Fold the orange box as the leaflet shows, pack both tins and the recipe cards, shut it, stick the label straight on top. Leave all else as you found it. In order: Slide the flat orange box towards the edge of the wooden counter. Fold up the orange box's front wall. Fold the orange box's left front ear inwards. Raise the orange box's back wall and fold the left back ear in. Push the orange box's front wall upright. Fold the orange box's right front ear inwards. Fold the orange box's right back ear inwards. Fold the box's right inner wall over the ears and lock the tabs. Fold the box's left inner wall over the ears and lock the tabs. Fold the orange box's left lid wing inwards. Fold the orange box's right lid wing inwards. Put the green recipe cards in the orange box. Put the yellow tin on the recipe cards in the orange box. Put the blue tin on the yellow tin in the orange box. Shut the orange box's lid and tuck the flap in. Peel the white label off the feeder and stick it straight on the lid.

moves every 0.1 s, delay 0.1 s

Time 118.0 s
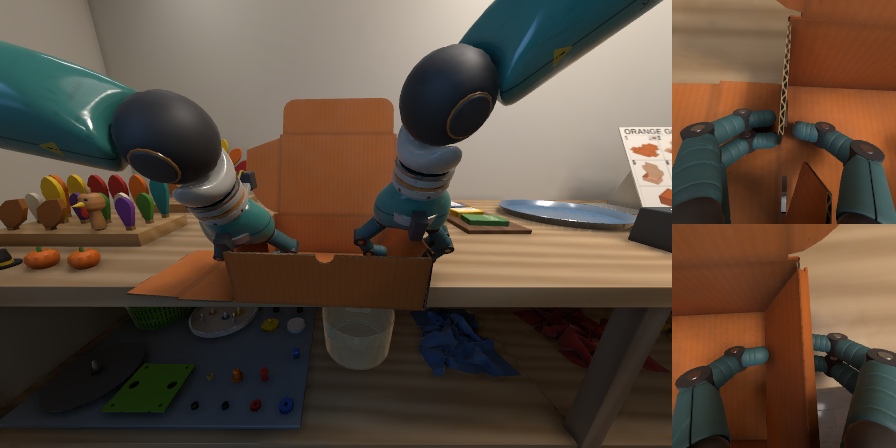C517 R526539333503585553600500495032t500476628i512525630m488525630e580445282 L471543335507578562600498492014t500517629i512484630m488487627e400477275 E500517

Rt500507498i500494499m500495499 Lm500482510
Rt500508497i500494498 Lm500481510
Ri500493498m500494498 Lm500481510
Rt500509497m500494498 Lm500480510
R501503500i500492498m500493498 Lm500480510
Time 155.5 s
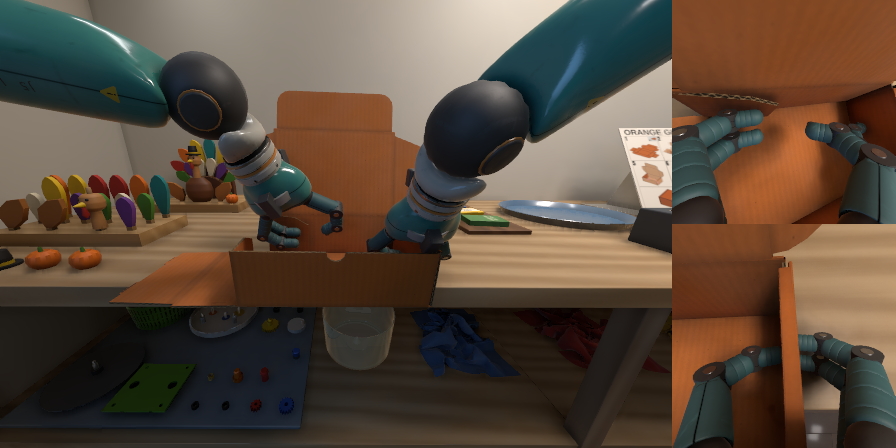C517 R529542336499578563600499503005t500492627i512514630m488513630e586451283 L491534338535579551594470482041t500530629i512472631m488471631e404474278 E500517

R502514501 L492498494497502496500i500498501
L484495490496503494500
L477491489495504492500
L472489492494504493500i500499500
L468488494493503495500e475485479
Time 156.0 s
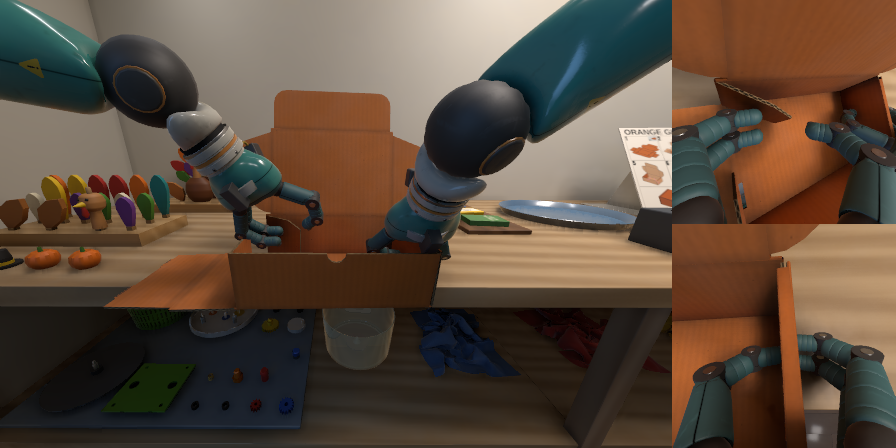C517 R528542336498578563600499504005t500491627i512513630m488513630e586451283 L481530333546578543589459480042t500530629i512470631m488471631e392472270 E500517

L465486494492502497500i500500499
R504514501 L463486493490501498500
L463491489487501499500
L463495485485500500500
L464503480483500501500
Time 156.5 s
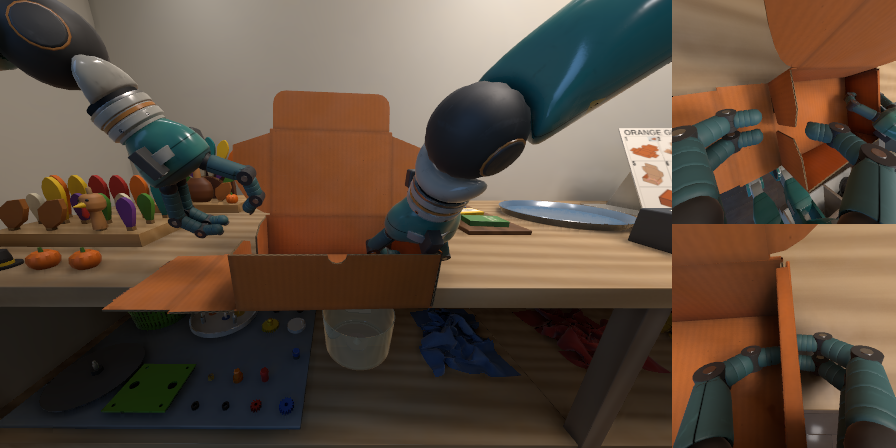C517 R528542336498578563600500504005t500491627i512513630m488513630e586451282 L461523326549583526587452488042t500530629i512471631m488471631e381466258 E500517

L465512478482500502500
L466517477483500502500
L467520478486500501500
L468522480491500500500
L471522484495500499500
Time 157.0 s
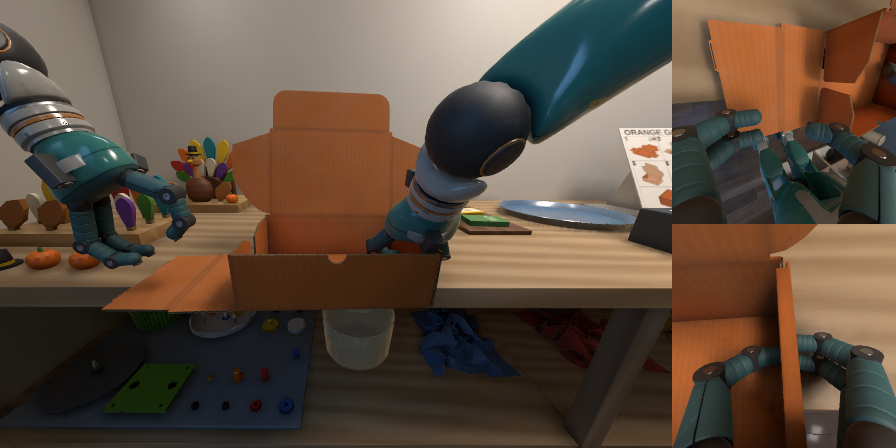C517 R528542336498578563600500504005t500491627i512513630m488513630e586451282 L442532312548587503587452501042t500530629i512471631m488471631e375467249 E500517

L479518488
L487513494499500499500
L493507498
hold
hold
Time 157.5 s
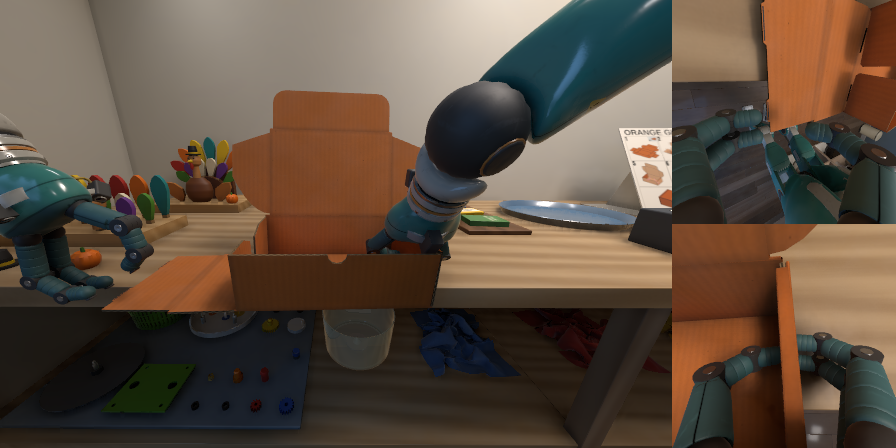C517 R528542336498578563600500504005t500491627i512513630m488513630e586451282 L435537308550587501587450502042t500530629i512471631m488471631e372468245 E500517

hold
hold
hold
L501501501
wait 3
L502506503500499500500
L503512504500498500500
L505518504500498500500e503504506
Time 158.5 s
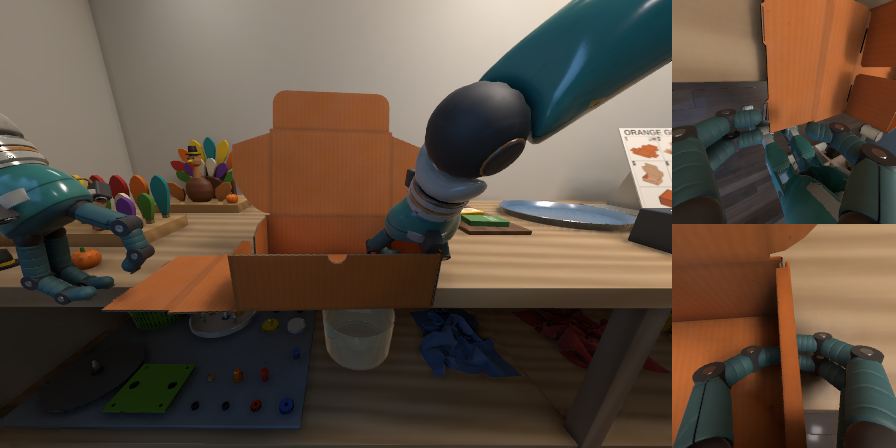C517 R528542336498578563600500504005t500491627i512513630m488513630e586451282 L436539309550587502587450503042t500530629i512471631m488471631e372469245 E500517

L509520505500498500500
L514516504500498500500
L517508503
L517495503
L515483502
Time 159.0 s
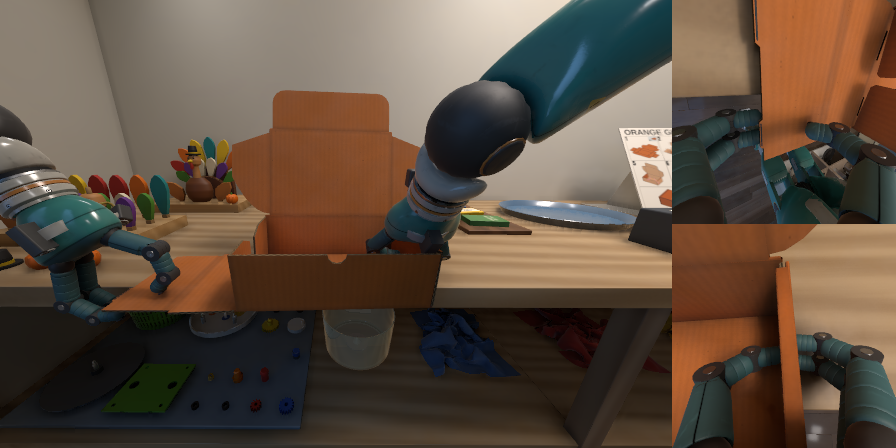C517 R528542336498578563600500504005t500491627i512513630m488513630e586451282 L442546310550587503586450506042t500530629i512471631m488471631e375471250 E500517

L511473502
L509467502
L511465502
L515466502i500501500
L519469503499499498500m500500499
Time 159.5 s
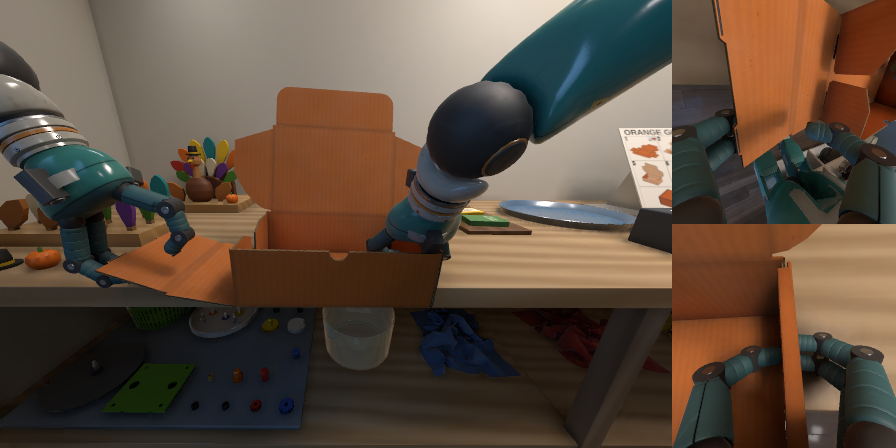C517 R529542336497578563600500504005t500491627i512513630m488513630e587451282 L449529310550587504587450506043t500530629i512470631m488471631e376465251 E500517

L522471504499499495500
L524474506500496492500
L526477509500492489500
L528480511499487486500e502497502
L529484512497483486500
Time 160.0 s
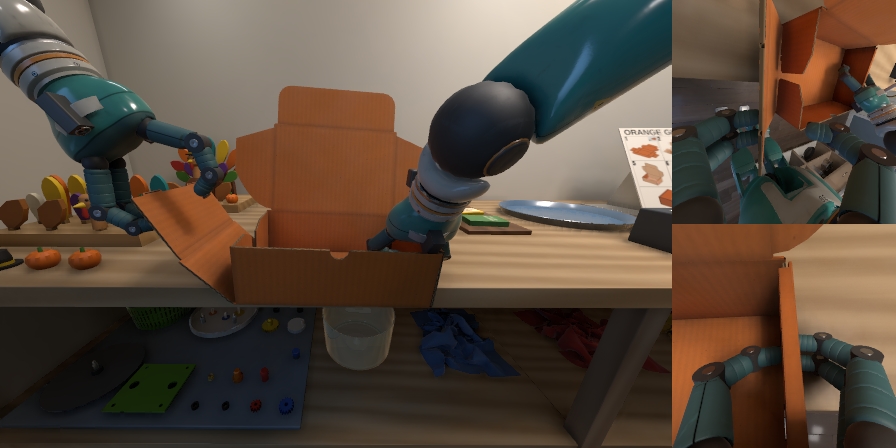C517 R529542336497578563600500504005t500491627i512513630m488513630e587451282 L462514313561579508578439514043t500530629i512471631m488470630e377463253 E500517

L529489512495481487500m500502500
L529495510493480488500
L525500508491480488500
L520503506490481487500m500502500
L512503505492485489500
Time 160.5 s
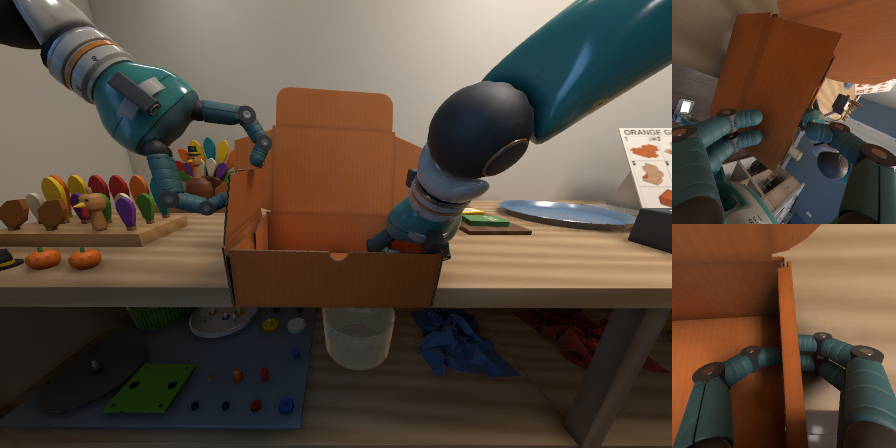C517 R529542336497578563600500504005t500491627i512513630m488513630e587451282 L477509318572565524550427546042t500530629i512471631m488471630e379463256 E500517

L507503504494491493500
R503513501 L504503503497496496500
hold
hold
hold
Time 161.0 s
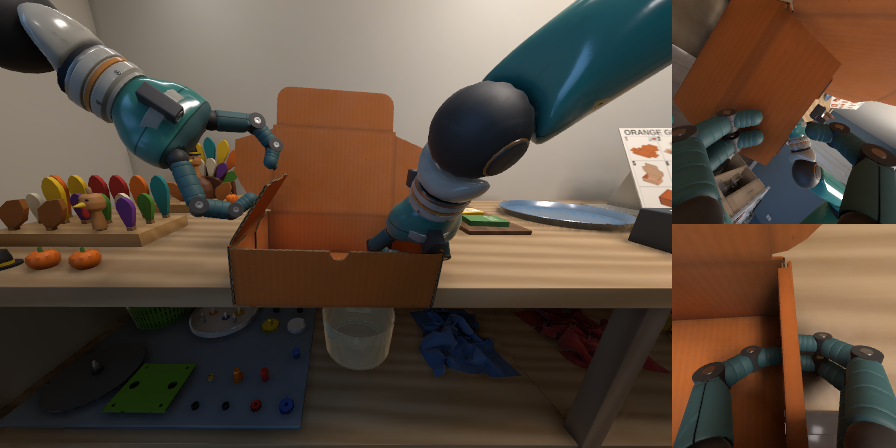C517 R529542336497578563600500504005t500491627i512513630m488513630e587451282 L479510319575560529537426557042t500530629i512471631m488472630e379463256 E500517

L501503502497496500500m500500501
L502504502493492499500
L503506502488487498500
L504508502484482498500
L505509503481480500500
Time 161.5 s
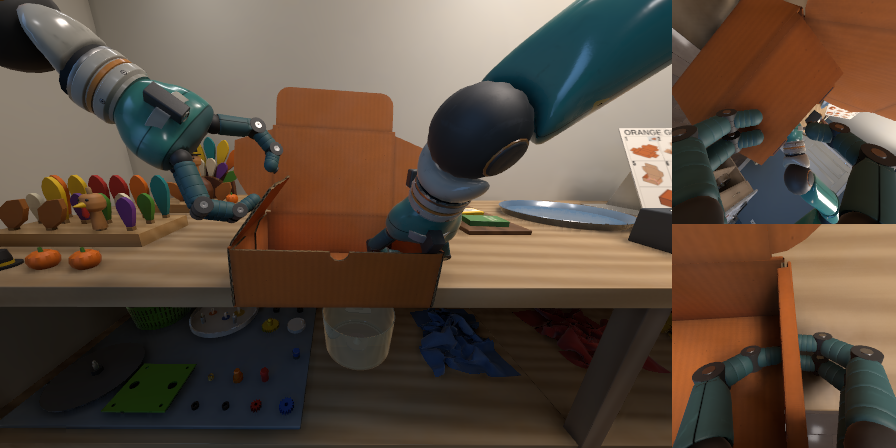C517 R529542336497578563600500504005t500491627i512513630m488513630e587451282 L480512320571562532526434571042t500530629i512471631m488472630e381459257 E500517

L506509503479480501500m500499501e515482513
L504510504478481505500m500499502
L503511504477483508500m500498502
L503510504477486510500
L502510502479491512500
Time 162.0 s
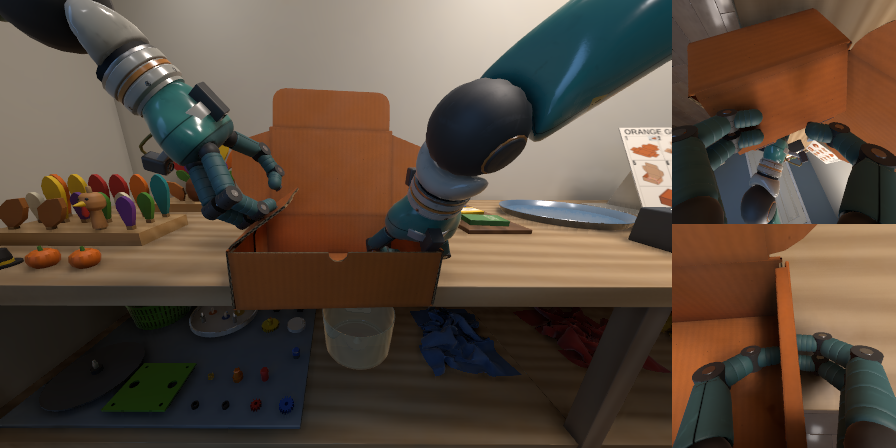C517 R528541336498578563600500504005t500491627i512513630m488513630e587450283 L481516320556579526500469595042t500530629i512471631m488472631e391452266 E500517

L500508500484500513500
L499507498488509514500
L499506496492517514500m500498500
L499506494494522513500
L498505496496523513500
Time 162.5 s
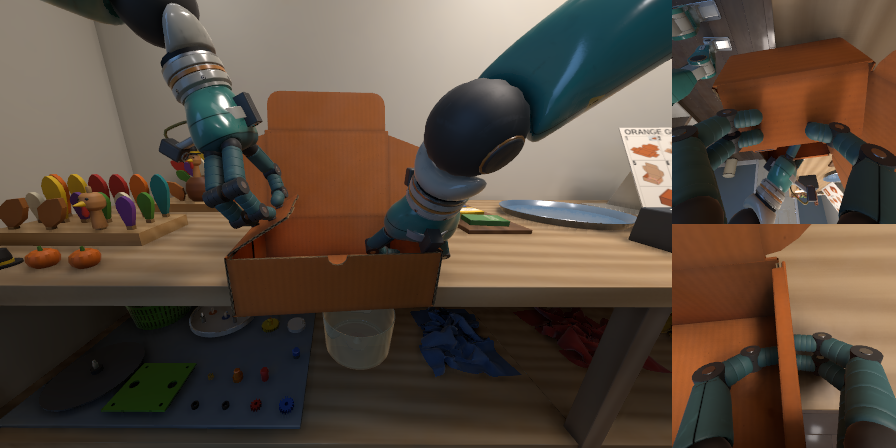C517 R528542336498578563600499504005t500491627i512513630m488513630e586450283 L480520318535594499518494598042t500530629i512471631m488471631e403451275 E500517

L497505498498523514500m500499500
L497505502501523514500t500500501m500501500
L497505506504523514500
L497504508506523514500
L497504509508523514500t500501501
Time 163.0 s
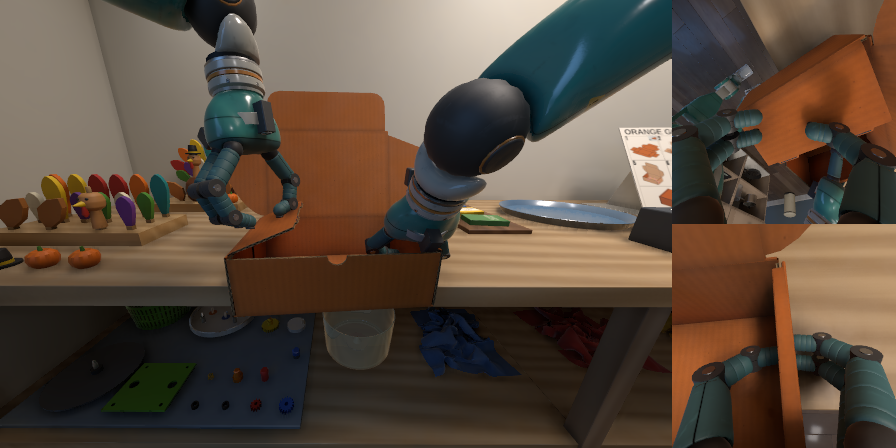C517 R528542336498578563600499504005t500491627i512513630m488513630e586450283 L477522318507599491559503581042t500530629i512471631m488471631e416450280 E500517

L496505509508522513500e517491503
L496504510508522511500
L497505510509522507500
L497506510509523503500
R504514501 L497506512509523498500
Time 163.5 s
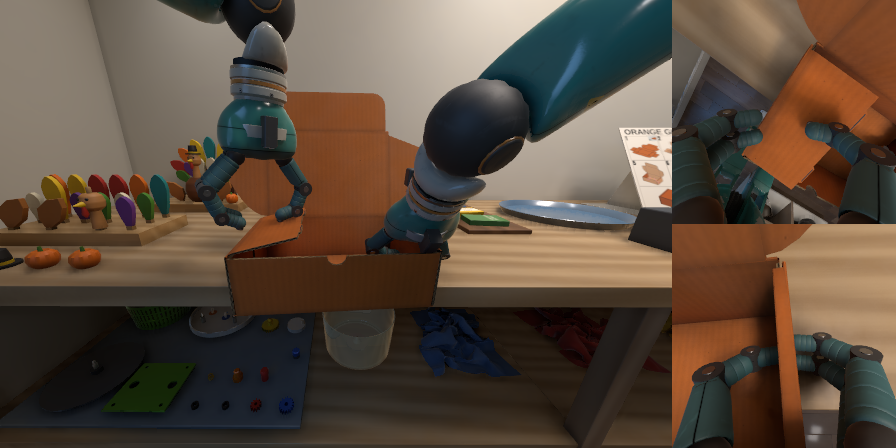C517 R528542336498578563600499504005t500491627i512513630m488513630e586451283 L475523323488599510587506549042t500530630i512471631m488471631e419447281 E500517

L498507512510523493500t500499500m500501499
L499508511511521490500t500500501
L499509511511518490500t500498500i500503500m500503500
L500511510513511489500t500497499i500503499m500503499
L502514508514504489500t500493497i500506498m500506498
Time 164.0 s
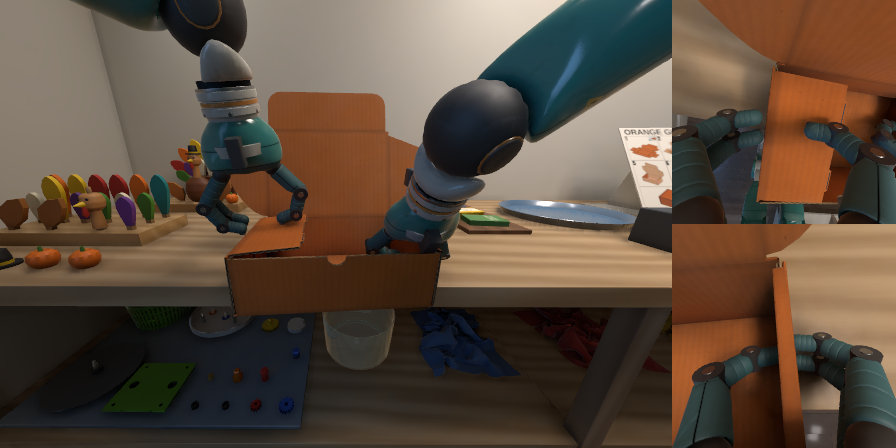C517 R528542336498578563600499504005t500491627i512513630m488513630e586451283 L474527329510594531598486512039t500528629i512472630m488472630e404452275 E500517

L503517506513500496500t500488495i500510496m500510496
L505519505511498505500t500485494i500512495m500513495
L507521504509498511500t500489497i500510497
R504514501 L508524504506499514500t500494500m500512498e531506517
L508521503503499512500t500500502i500507499m500508499
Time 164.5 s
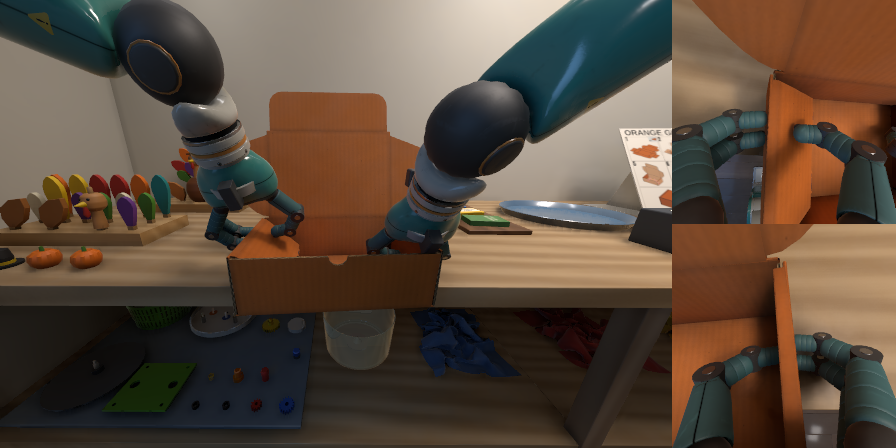C517 R529542336498578563600499503005t500491627i512513630m488513630e587451283 L474535331506586551599489507021t500515623i512477628m488476627e409456279 E500517

L509515502501499509500t500504503i500504500m500505500
L508510502500500504500t500506503i500502501m500503501
Lt500506502i500501501m500501501
R504513501 L507504501t500505502i500501501m500501501
Li500501501m500501501
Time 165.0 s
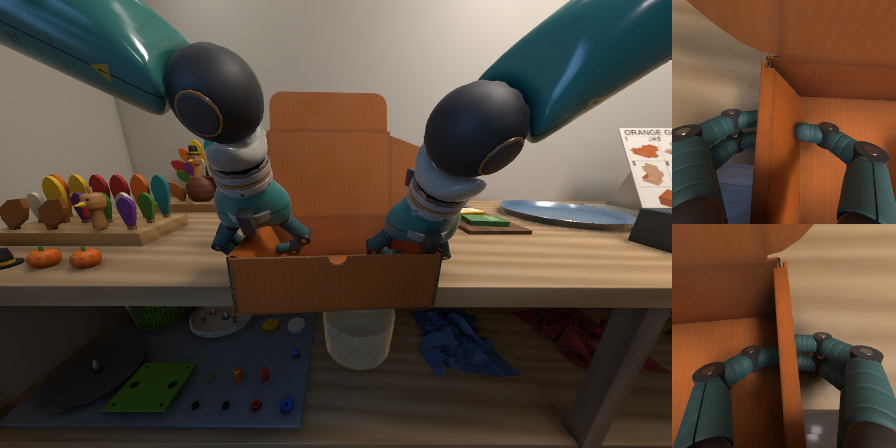C517 R529542336498578563600499503005t500491627i512513630m488513630e587451283 L474539332496585552600501507030t500521627i512474629m488474629e414457281 E500517

Lt500503501
Li500502500m500502500
Lt500501500
Lt500497499i500504499m500505499
Lt500494498i500507498m500507498
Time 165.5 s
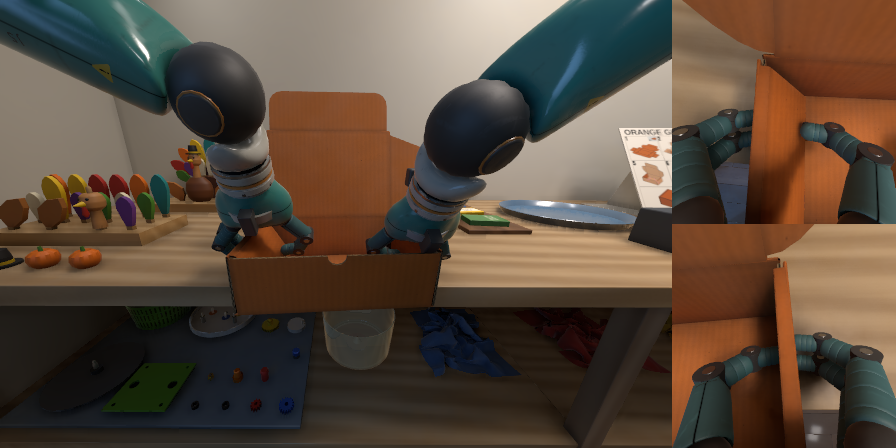C517 R529542336499578563600499503005t500491627i512513630m488513630e586451283 L475539332496585553600501507036t500525628i512472630m488472631e414457281 E500517

Lt500490496i500511497m500511496
Lt500485493i500516494m500516494
Lt500487493i500516493m500517493
Lt500490496i500516494m500516494
L505501501t500491497i500516494m500516494
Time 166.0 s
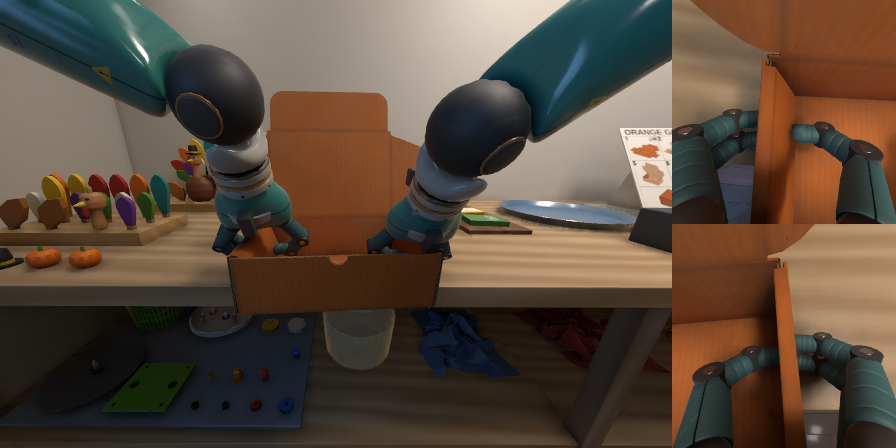C517 R529542336499578563600499503005t500491627i512513630m488513630e587451283 L474539332496585552600501508022t500515625i512477629m488477629e414457281 E500517

L503501502500499499500
L500501502m500516493
L498501503500498500500
L497501504500498499500t500489495i500517493m500517493
L496501504500498499500
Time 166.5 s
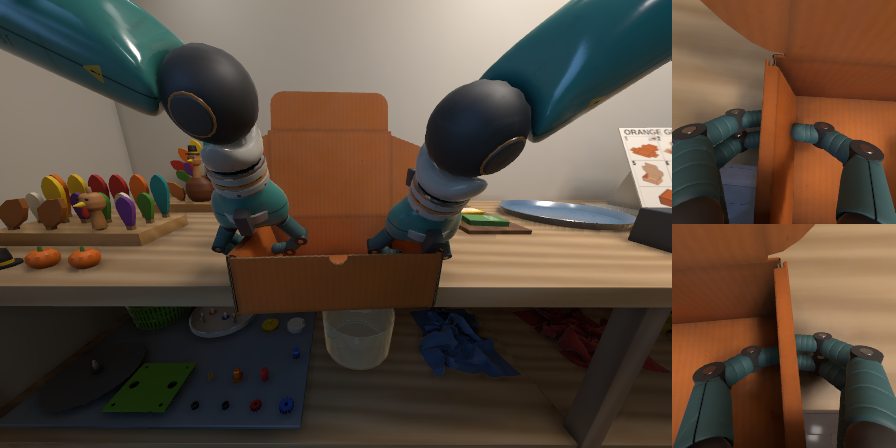C517 R529542336499578563600499503005t500491627i512513630m488513630e586451283 L473539332497585553600499508019t500516626i512479629m488479630e411457280 E500517

L494501503500498498500
L494501503500498497500t500487494i500514493
L495502503500498496500t500485493i500513493m500514492
L495502503500498495500
L495501503500498494500t500486494i500512494m500514493
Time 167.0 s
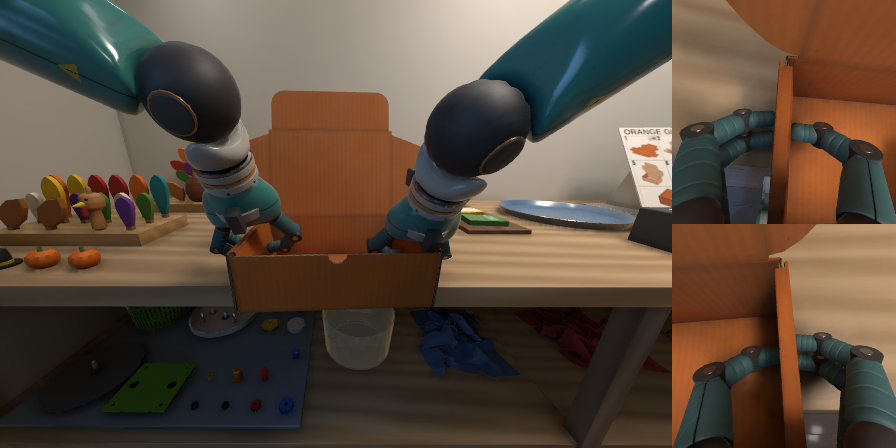C517 R529542336499578563600499503005t500491627i512513630m488513630e586451283 L472539332502585553599492509011t500513625i512486629m488485629e407458278 E500517

L495501504501498494500
L494501504501498495500
L495501503t500486492i500511494m500515492
L496501503500499498500
hold
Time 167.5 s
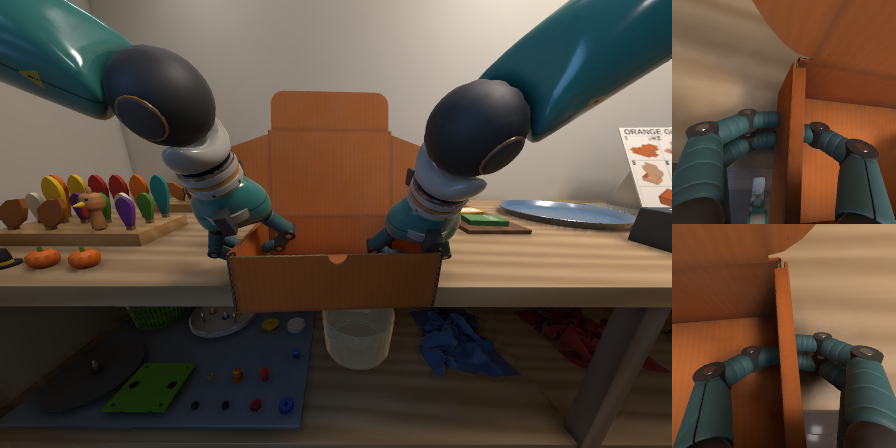C517 R529542336499578563600499503005t500491627i512513630m488513630e586451283 L471539332508584554598484509006t500511626i512489628m488487629e403459276 E500517

L496501504499498499500
hold
hold
L497502504501498502500
L498503504503498505500t500489494i500508496m500512494
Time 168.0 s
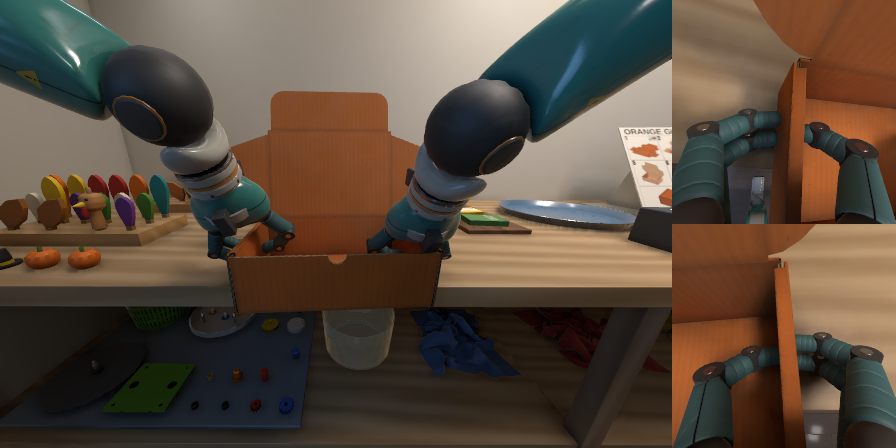C517 R529542336499578563600499503005t500491627i512513630m488513630e586451283 L471539332509584554598484509006t500511627i512489628m488487629e403459276 E500517

L498504505506499509500t500492496i500505498m500509496
L499505506507499511500t500495498i500502499m500506498
L500506506506499510500t500497499i500501500m500504499
R502514501 L500506505504499508500t500498500m500502499
L499505504502499504500t500499501i500501500m500501500
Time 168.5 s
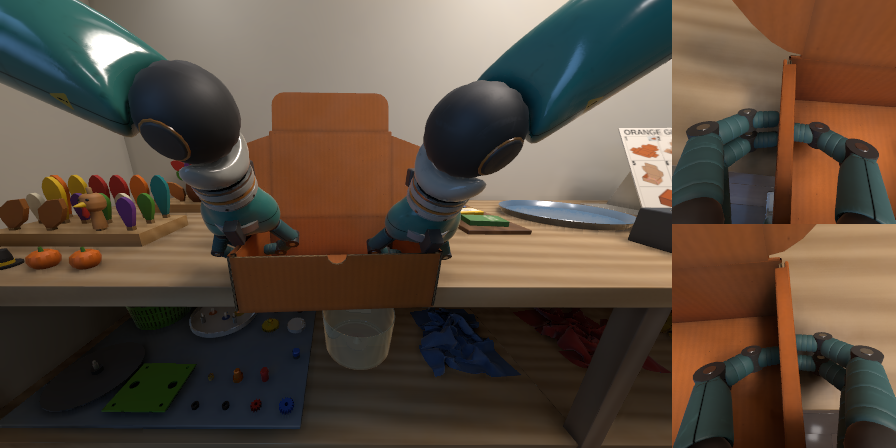C517 R529542336499578563600499503005t500492627i512513630m488514630e586451283 L471540333495578563600501507005t500511626i512488629m488488628e411460281 E500517

Lt500500501i500501500
Li500500501
Lt500498500i500501500
L500502503t500498500i500501500m500501501
R502513500 Lt500493497i500505498m500505499
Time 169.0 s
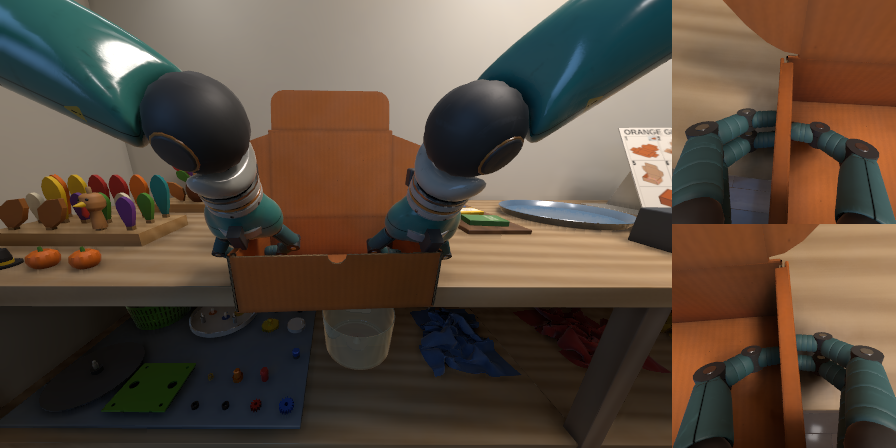C517 R529542336499578563600499503005t500492627i512513630m488514630e586451283 L471540334493577564600503508005t500510627i512488629m488488629e411460281 E500517

Lt500488493i500510495m500510496
Lt500485490i500513493m500513493
hold
L500502502t500484490i500514493m500514493
L500503502
L500506502t500484489e504500502
L500510502
L500513502
L499515502
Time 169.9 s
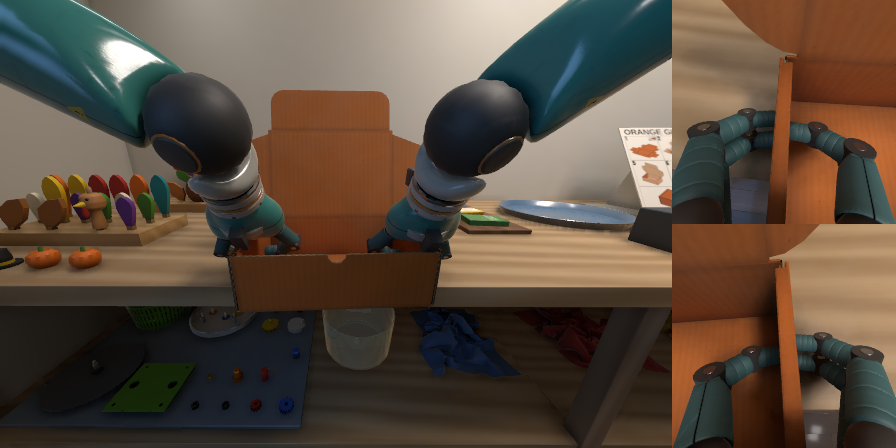C517 R529542336499578563600499503005t500492627i512513630m488514630e586451283 L471540334493576564600503508005t500510627i512488630m488488629e412460281 E500517

L499515502t500485490i500515492m500515492
R502514501
hold
hold
R502512501 L499511501t500486491i500514493m500514493
R503509501 L500509501t500489493i500512494m500512494
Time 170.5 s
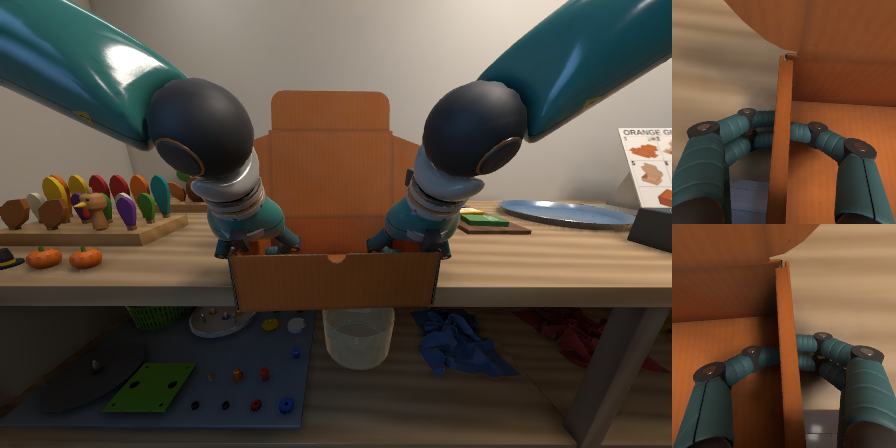C517 R529542337499578562600499503005t500492627i512513630m488514630e586451283 L471541334493577564600503508004t500510627i512488630m488488629e412460281 E500517

R505506502t500504498 L501506502t500490494i500510495m500511495
R508503504 L504503505t500491495i500509496m500510496
R516501509504500501500 L512501510t500492495m500509496
R524500515504501501500 L521500515501501500500t500493496i500508497
R529501518t500506496m500492497e518500491 L527501519i500507497m500508497
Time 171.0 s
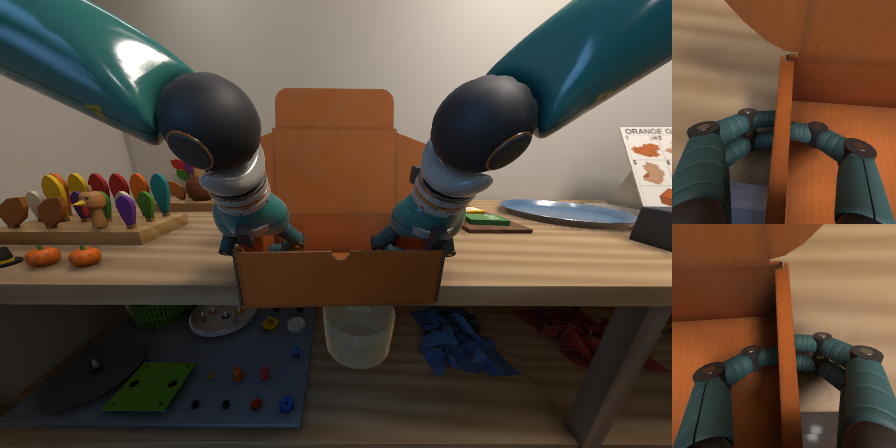C517 R533541338500577563600499502005t500491628i512513630m488513630e591450281 L475540336493577563600503507005t500510628i512489630m488489630e416460283 E500517

R531502517502501501500e517500491 L529502520500501500500m500507497
R531502517502502501500e516502492 L529503520500502500500t500494496i500505497m500506497
R530503517 L528504520499502500500t500493496i500506497
R530503518501502500500 L528504520499502500500
R529504517 L528505519500502500500
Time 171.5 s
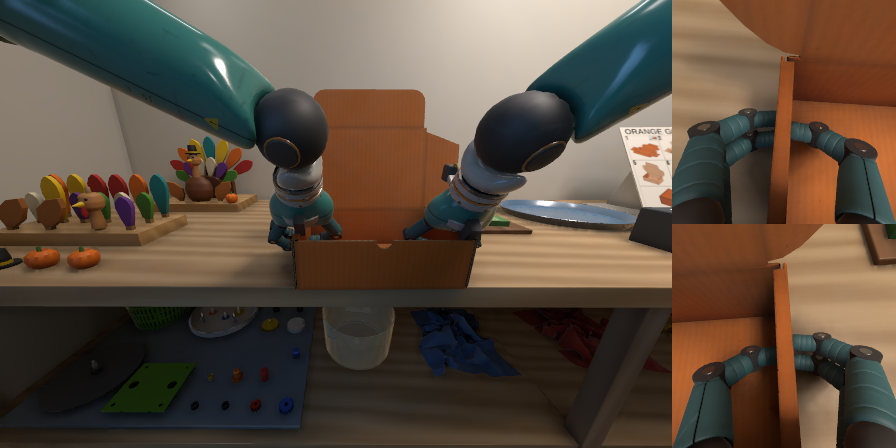C517 R549541348501576565600499499005t500491628i512513630m488512631e598450277 L490540348495577564600503504005t500511628i512489630m488489630e432464287 E500517

R524505514501501500500 L524506516
R519506511501501500500 L518506512500501500500
R511506507 L510507507
R505507504 L505507503
L501507501
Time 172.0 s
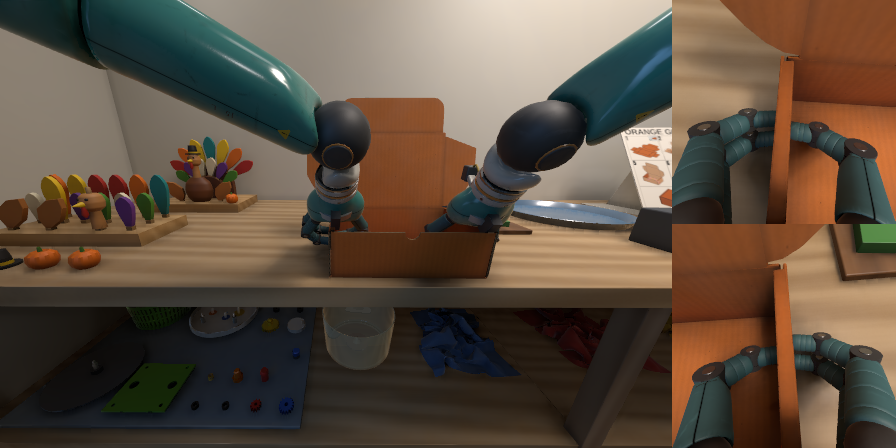C517 R558541353503577563600499497005t500491628i512512630m488512631e601451276 L500541355496577564600503502005t500511628i512489630m488489630e441467288 E500517

R502507502
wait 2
R502508502t500509495i500493497m500491495
R502511502
R502513502503500501500t500509494i500492496
R502514501t500509495m500490495
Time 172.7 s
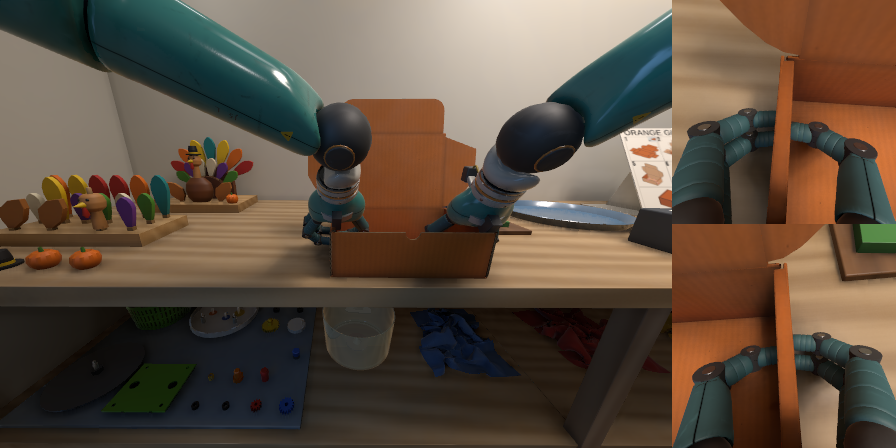C517 R559542353502577563600500497004t500491628i512512630m488512630e601451276 L500541355496577564600503502005t500510628i512489630m488489630e441467288 E500517

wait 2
R502515501 Lt500497499i500503499m500503499
L501505501t500500501i500501500m500501500
L501504501t500502500i500499500m500499500
L501502501t500501500
L501498498t500502500i500498500m500498500
L500493493t500500499i500500499m500500499
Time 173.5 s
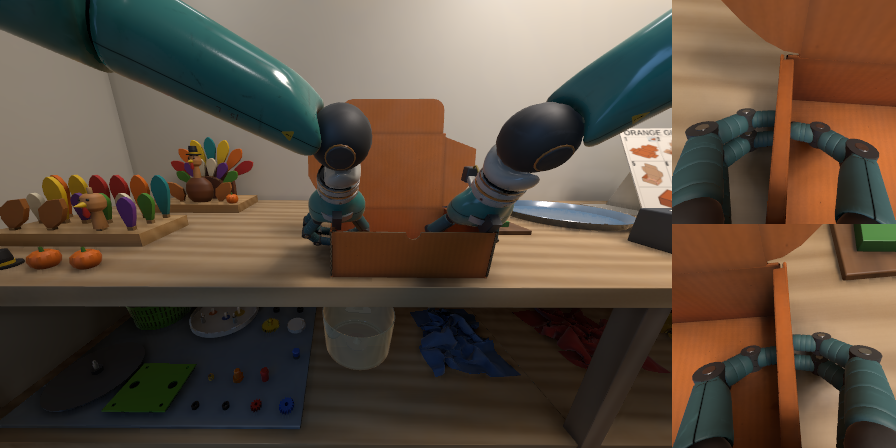C517 R559542353502578563600500497004t500491628i512512630m488512630e601451276 L500541355496577563600503502008t500512628i512487630m488487630e441467288 E500517

R502514501 L500487486501501499500t500510501i500491500m500491500
L500482481500501498500t500520500i500484500m500484500
L500478478500501498500t500518501
L499474479500501499500t500510501e487476495
L497471487498504499500t500502501e485475494
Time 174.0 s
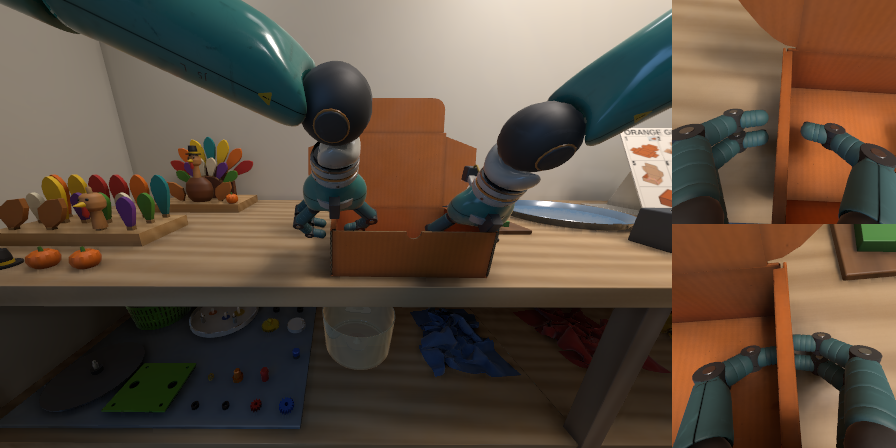C517 R559542353502578563600500497004t500491628i512512630m488512630e601451276 L500531344499577564600501500040t500530629i512473630m488473630e434458286 E500517

L495471497496508498500
R501515501 L491475509493513496500
L487480519490518495500
L485484525489521495500
L485486527489521495500
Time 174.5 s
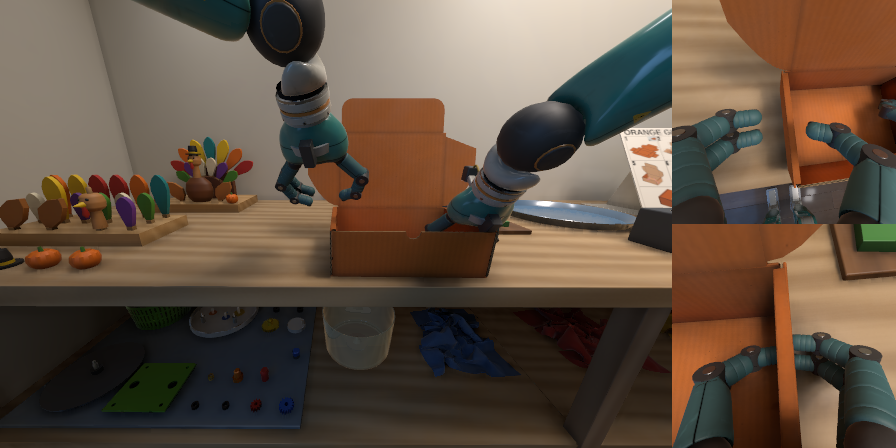C517 R559542353502578563600500497004t500491628i512512630m488512630e601451276 L495517346518583552597493478043t500530630i512471630m488471630e419452282 E500517

L486487528490521495500
L487487529490521494500
L490492528492520495500
L493498527495518496500
L497502526497515497500
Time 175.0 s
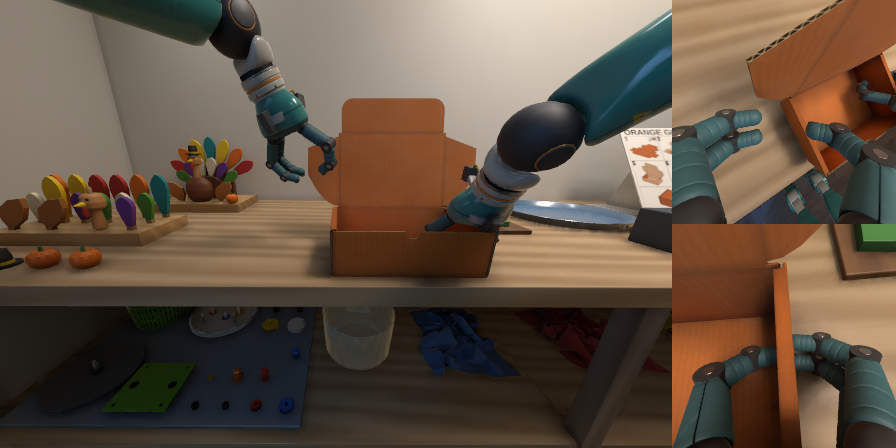C517 R559542353502578563600500497004t500491628i512512630m488512630e601451276 L489510360542587526581477446043t500530630i512471630m488471630e423461285 E500517

L505504523499511498500
L514505518500507499500
L522504510500500500500
L525501503500494502500
L519500498501488503500
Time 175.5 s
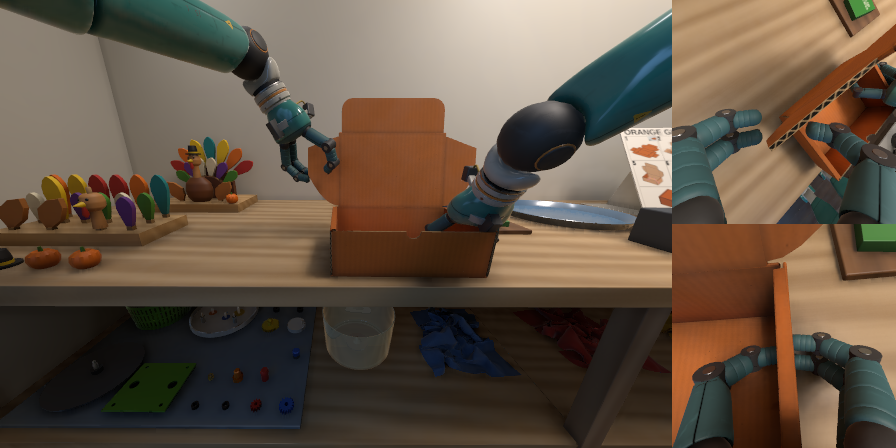C517 R558542353502578563600500497004t500491628i512512630m488512630e601451276 L495511368548586519573473437043t500530630i512471630m488471630e442465288 E500517

L512500495501485503500
L505499495501483503500m500501501
L504499495501483503500
L504501495501483502500
L506501496502482502500
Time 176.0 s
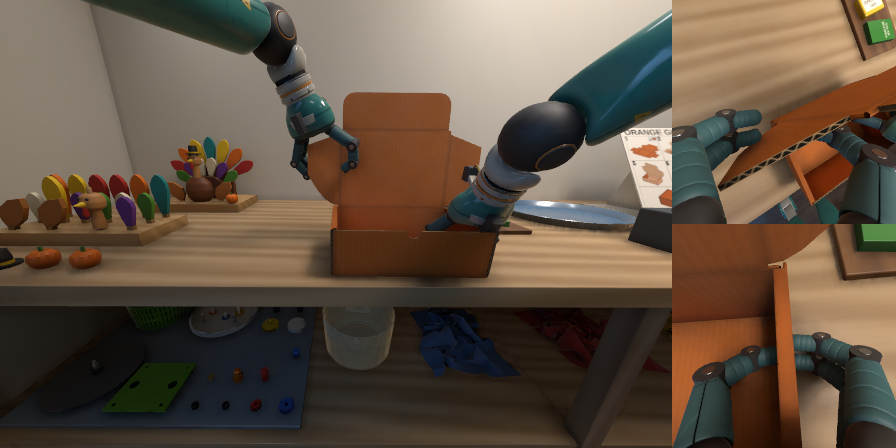C517 R559542353502578563600500497004t500491628i512512630m488512630e601451276 L500510365535588533589479460044t500530630i512471630m488469631e434458286 E500517

L507500496502482502500m500503499
L510500494503483502500
L514502491504486502500m500505498
L517504488504489502500
L522506486505493501500m500507498e513487498
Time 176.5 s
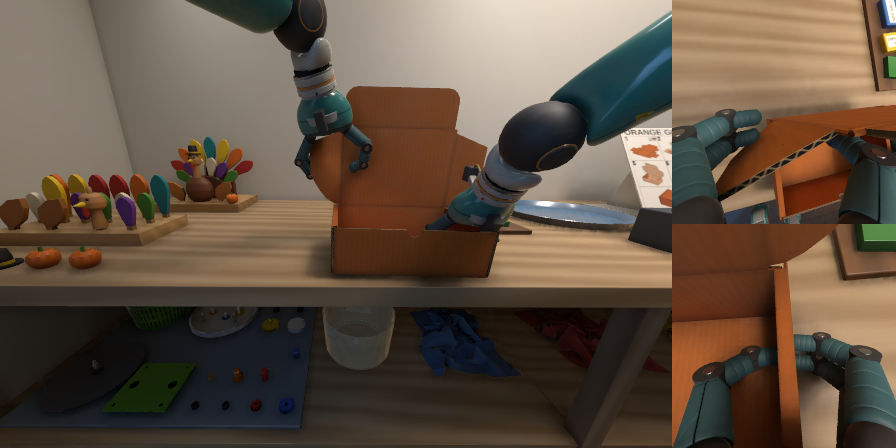C517 R559542353501578563600501498004t500491628i512512630m488512630e601451276 L503510361520586547598485487045t500530630i512471630m488467631e437450285 E500517

L526508489506497500500e516491498
L527508498505499500500m500507499
L528507507505500500500i500502501
L525509515504501500500i500505500m500504499
L519508519i500508499m500499500
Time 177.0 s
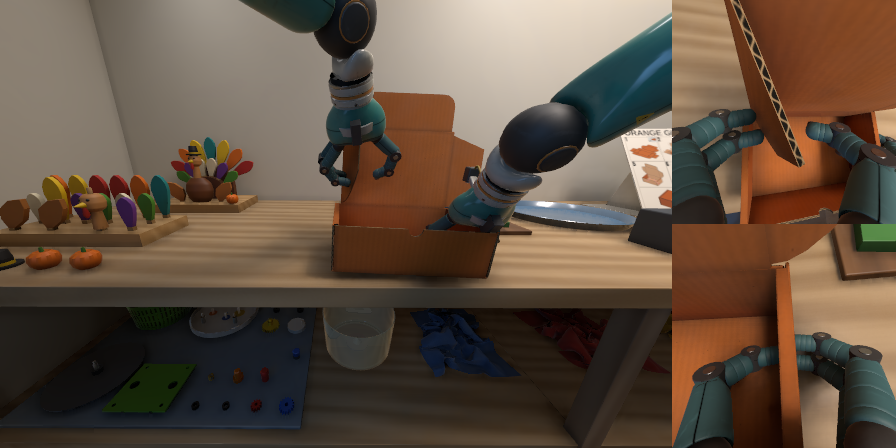C517 R559542354501578563600501497004t500491628i512512630m488512630e601451276 L515513359516581557599486491044t500530630i512464631m488474630e448450285 E500517

L512505518501500499500i500509499m500497501
L506504514i500507499
hold
Li500503500m500499500
Lm500499500
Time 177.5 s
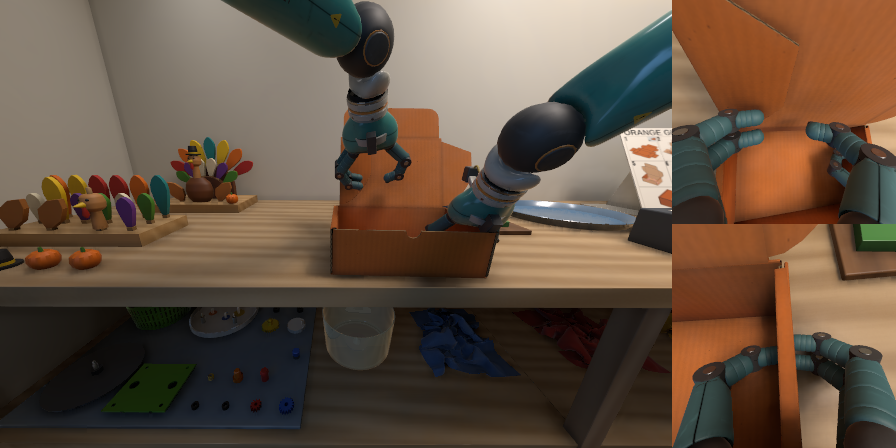C517 R559542353502578563600500497004t500491628i512512630m488512630e601451276 L519514365517580558599486490041t500530630i512473630m488472631e453454286 E500517

Li500501500
Li500499500
hold
L500501502i500498501
L498500498i500497501
L494499492
L489498486499500501500i500497501
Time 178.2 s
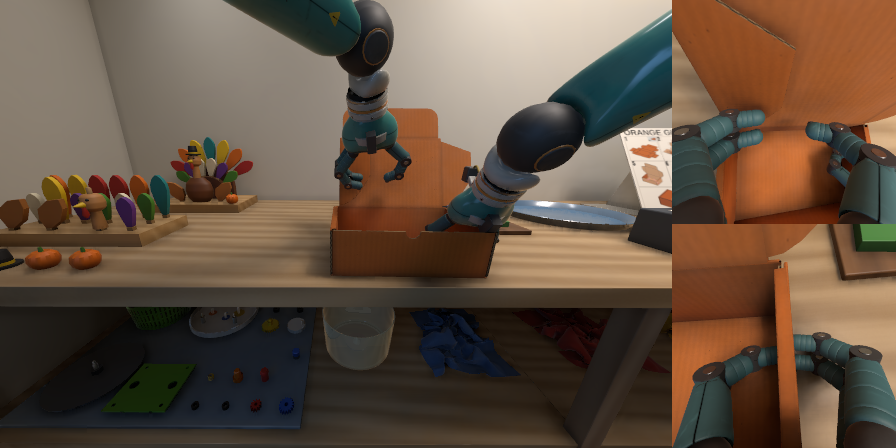C517 R559542353502578563600500497004t500491628i512512630m488512630e601451276 L519514364517579558598486490041t500530630i512473630m488471631e450452285 E500517

L484498482498500501500t500499500
L478498482497500500500
L474500484498500501500i500501500
L474507484500498503500t500496499i500504499m500503499
L478516483502496506500t500495499m500504499
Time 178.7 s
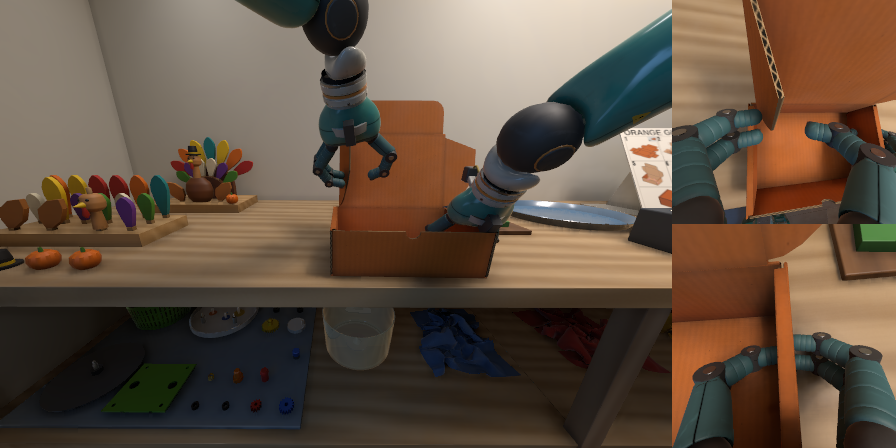C517 R559542353502578563600500497004t500491628i512512630m488512630e601451276 L507513353515581557599487491041t500529630i512471631m488471631e436445283 E500517

L485525481504494508500t500496500i500505500m500505500
L491531483506494508500t500497500i500505500m500504500
L495534490505496506500m500504501e513508504
L498534498502497503500t500498500i500505500m500505500
L500531502t500498500i500505500m500505500
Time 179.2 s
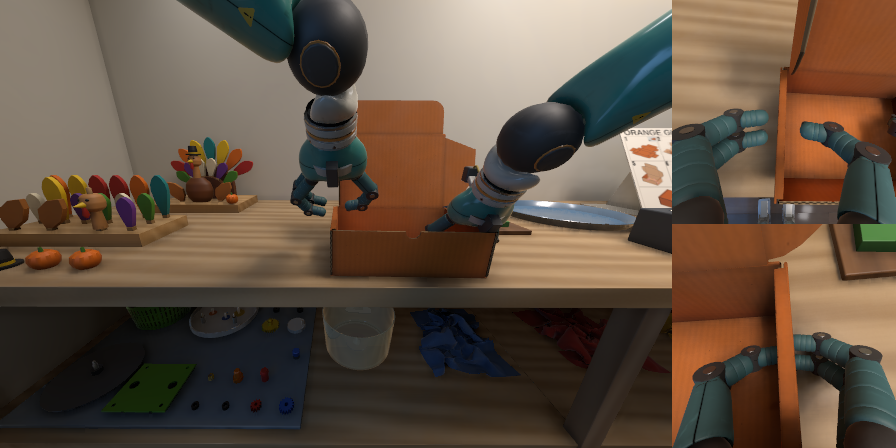C517 R559542353502578563600500497004t500491628i512512630m488512630e601451276 L500527345501577564600500499030t500524629i512478630m488477630e439447285 E500517

L500527504t500497500i500505500m500505500
L500519504t500497500i500505500m500505500
L501514504t500496500i500505500m500505500
L501510503t500496500i500505500m500505500
L500509502t500496500i500505500m500505500
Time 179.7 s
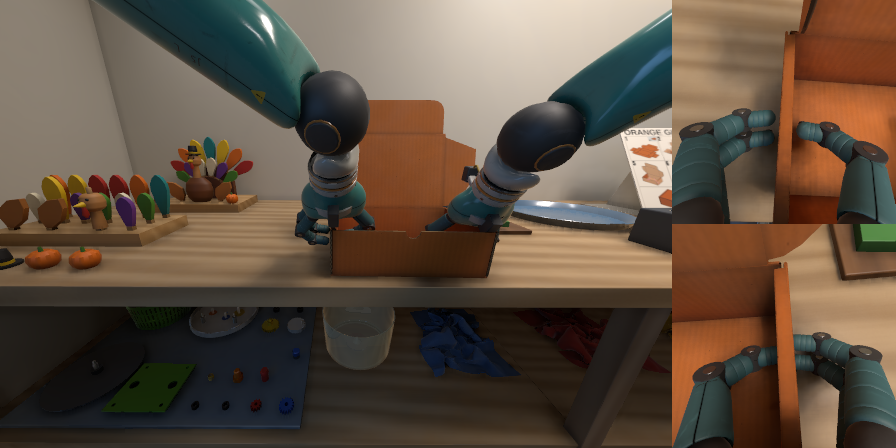C517 R559542353502578563600500497004t500491628i512512630m488512630e601451276 L500538346500577564600500500018t500520629i512485630m488485630e441454286 E500517

L500508503t500496500i500505500m500505500
L501508503t500496500i500505500m500505500
L501508503t500496500i500499500m500505500
L501508502t500496500i500499500m500499500
L502507502t500499499i500502499m500501499
